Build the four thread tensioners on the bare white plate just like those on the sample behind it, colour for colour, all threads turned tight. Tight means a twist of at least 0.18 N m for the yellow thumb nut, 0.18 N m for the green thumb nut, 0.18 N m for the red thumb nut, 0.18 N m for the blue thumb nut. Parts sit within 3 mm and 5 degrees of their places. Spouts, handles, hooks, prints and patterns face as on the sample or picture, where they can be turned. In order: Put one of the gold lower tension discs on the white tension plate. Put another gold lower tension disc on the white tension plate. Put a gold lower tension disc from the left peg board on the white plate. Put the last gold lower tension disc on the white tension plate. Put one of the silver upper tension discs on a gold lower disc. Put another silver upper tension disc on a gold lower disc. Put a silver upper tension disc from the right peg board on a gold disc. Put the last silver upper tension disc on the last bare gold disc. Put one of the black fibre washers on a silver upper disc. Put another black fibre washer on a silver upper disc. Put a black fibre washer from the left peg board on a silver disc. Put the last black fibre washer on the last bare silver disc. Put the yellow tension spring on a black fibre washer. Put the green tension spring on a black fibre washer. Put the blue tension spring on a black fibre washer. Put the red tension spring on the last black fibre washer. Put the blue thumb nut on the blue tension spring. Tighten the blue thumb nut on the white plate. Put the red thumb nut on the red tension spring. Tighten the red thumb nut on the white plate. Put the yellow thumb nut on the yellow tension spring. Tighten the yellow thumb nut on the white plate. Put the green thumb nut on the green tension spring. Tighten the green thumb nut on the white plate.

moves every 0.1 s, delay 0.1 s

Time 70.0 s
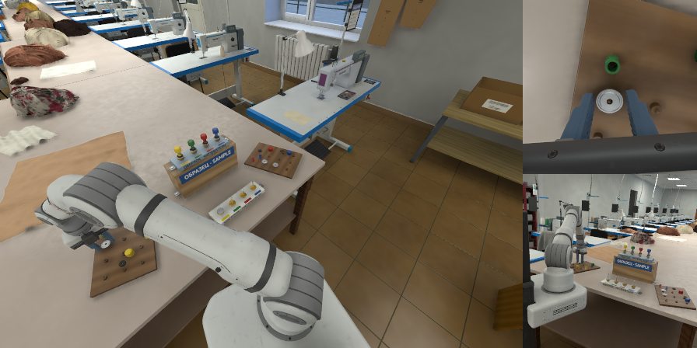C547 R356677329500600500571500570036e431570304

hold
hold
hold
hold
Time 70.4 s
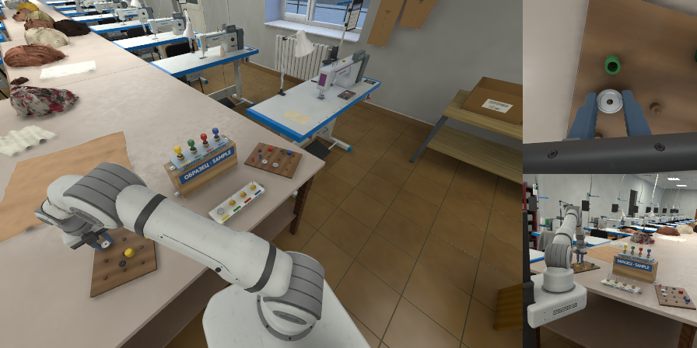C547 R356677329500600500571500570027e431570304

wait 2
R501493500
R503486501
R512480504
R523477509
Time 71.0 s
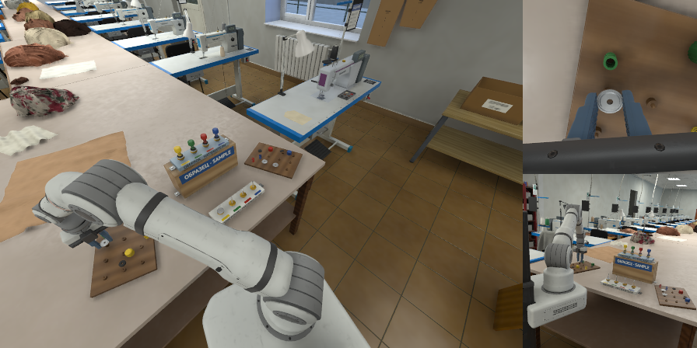C547 R358672329500600500571500570027e434566304

R535478514
R543482517
R547486518
R547489518
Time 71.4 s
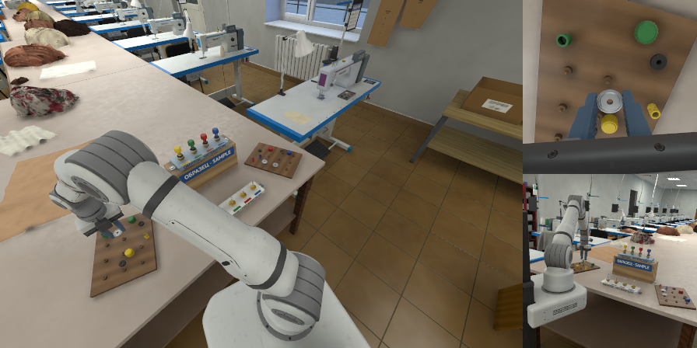C547 R375664336500600500571500570027e445551307

R547491519
R548492519
R549493519
R549494519
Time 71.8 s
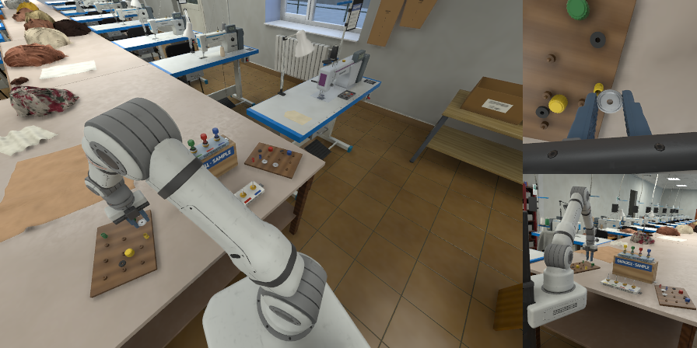C547 R396661344500600500571500570027e458540310

R548495519
R548496519
R549496519
R548497520
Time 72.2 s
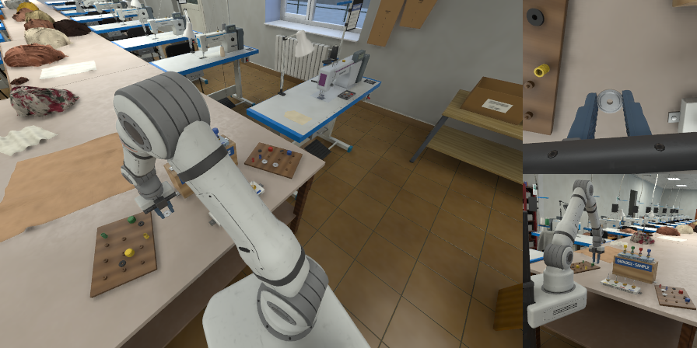C547 R417659352500600500571500570027e470533313

R548498520
R549498519
R549498519
R549499519
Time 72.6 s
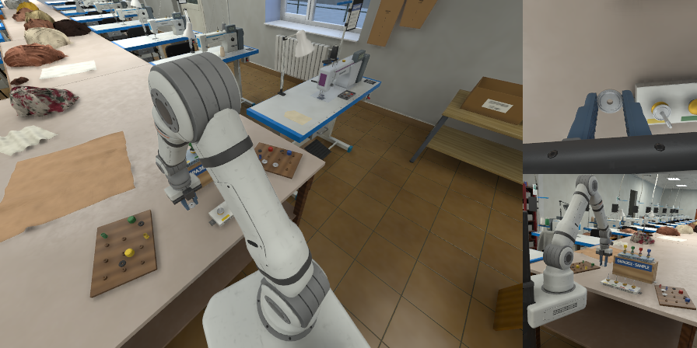C547 R439658360500600500571500570027e481529316

R548500519
R548501519
R544502517
R539503515
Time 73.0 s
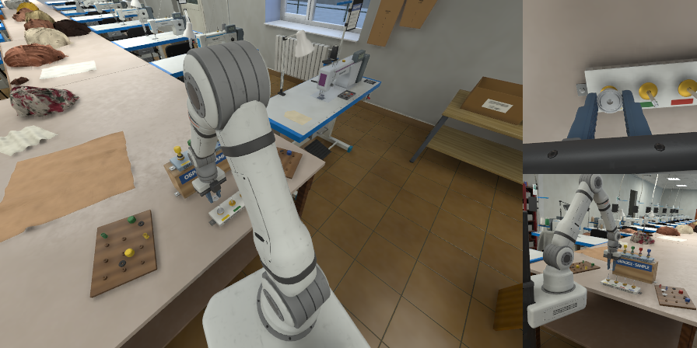C547 R457658367500600500571500570027e488527318

R531505512
R523506510
R513507505
R504506502
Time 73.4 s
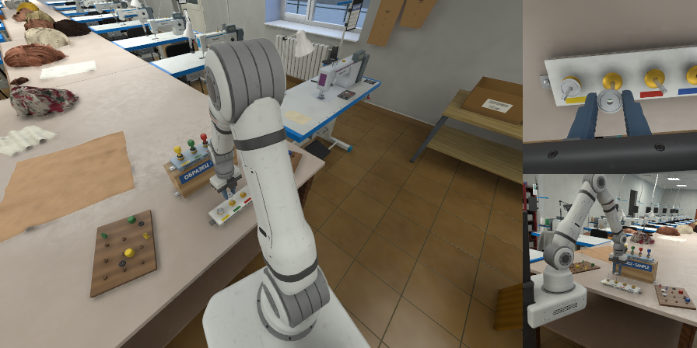C547 R469661372500600501571500570027e494527321

R500503500
hold
hold
R500501500499500500500
R500502500
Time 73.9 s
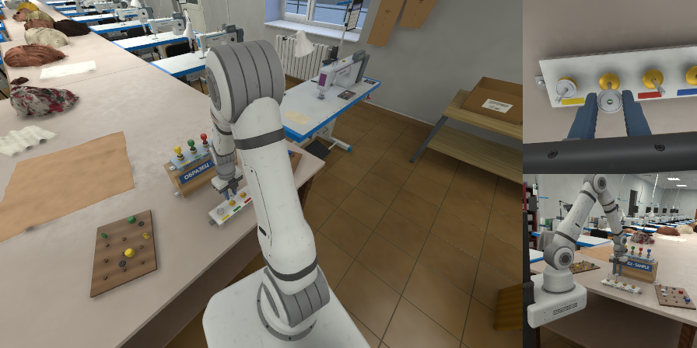C547 R470662372500600501571499570027e494528323

R500503500
R500504500
R500504500
hold
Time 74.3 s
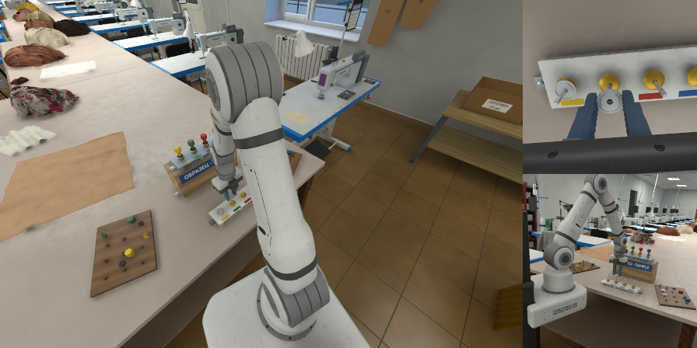C547 R470663372500600500571500570027e493529324

hold
R500500499
hold
hold
R500505500
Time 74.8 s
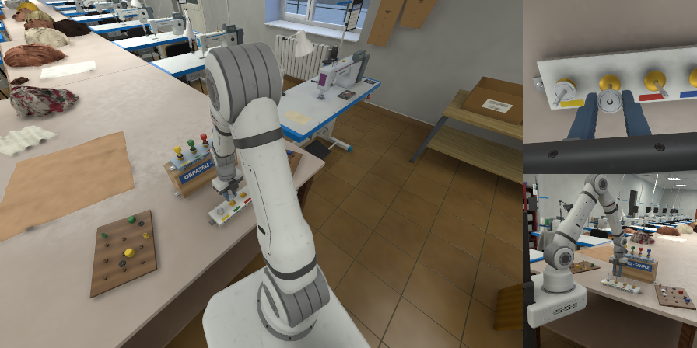C547 R470664372500600500571500570027e493529324

R500511500
R500515500
R500516500
R500517500500500500500
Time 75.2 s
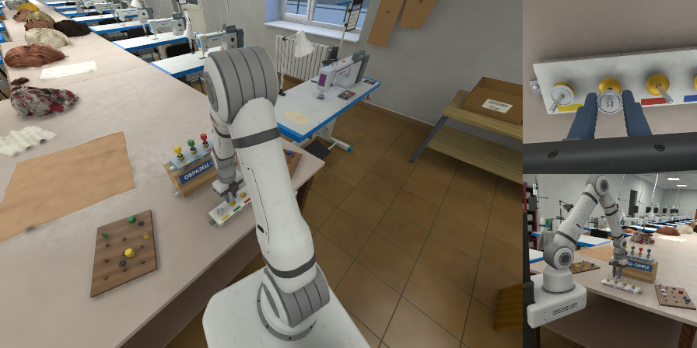C547 R470669372500600500571500570027e491532328

R500511500
R500507500
R500504500500500500510
R500501500500500500509
